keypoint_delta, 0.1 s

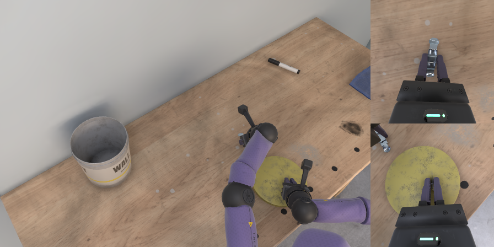R 324 931 470, 9 62 78, 99 0 -12, 6. L 208 943 629, -15 88 44, 94 0 33, 19. Camera 957, 0 80 60, 100 0 0

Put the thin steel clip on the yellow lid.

R500501500485500502514500499 L500505501483501493517501505
